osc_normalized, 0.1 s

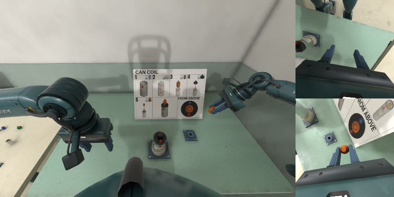R 448 -379 940, 16 48 -86, 95 -31 0, 25. L 280 129 1002, 0 0 -100, 8 100 0, 60. Base. Camera 112 -9 1345, 74 -8 -66, -10 -99 0

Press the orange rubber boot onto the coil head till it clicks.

[-0.049, 0.115, 0.029, -0.002, -0.004, 0.092, 1.00, 0.000, 0.000, 0.000, 0.000, 0.000, 0.000, -0.09, 0.000, 0.000, 0.000]
